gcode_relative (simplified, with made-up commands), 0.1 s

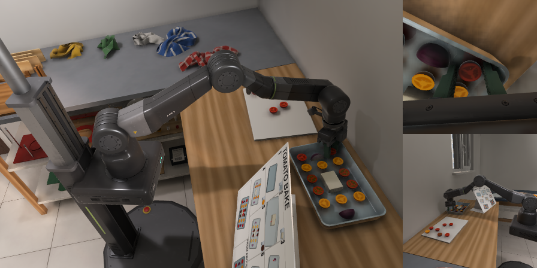R 817 90 24, 10 -9 -99, 67 74 0, 40. Base. Camera 540 -705 938, -17 69 -71, 99 11 -13

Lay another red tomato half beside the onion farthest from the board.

G91 G1 X0.5 Y0.3 Z14.4
